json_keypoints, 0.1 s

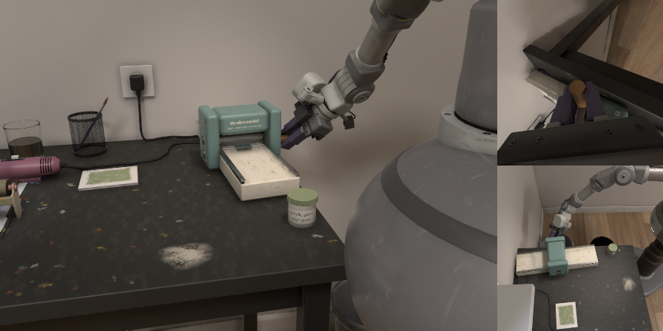R 743 28 36, 48 55 -68, -78 -8 -62, 21. Camera -283 313 379, 92 -17 -36, -19 -98 -1
{"arm": {"points": [684.9, -38.1, 117.3, 759.0, 29.7, 48.5, 726.6, 26.6, 23.0]}}

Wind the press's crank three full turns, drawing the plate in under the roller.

{"arm": {"points": [636.3, -42.8, 116.2, 709.4, 24.7, 46.2, 678.6, 21.8, 22.3]}}
